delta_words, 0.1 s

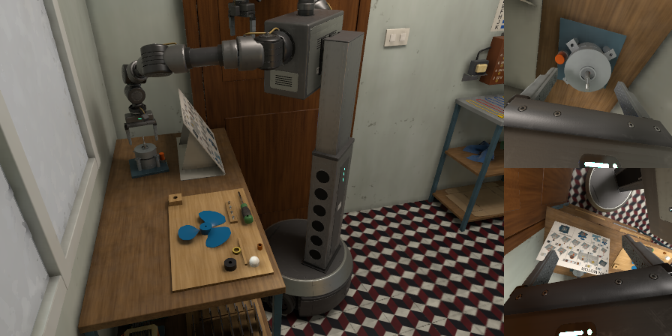R -45 308 1590, 1 100 0, 70 -1 -71, 110. L -481 701 1411, 0 100 0, -94 0 -35, 99. Base. Camera 842, -1 52 86, 100 2 0

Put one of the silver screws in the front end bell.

R right 1 L right 11 up 38 near 18 ccw 1 close 38 B500500500
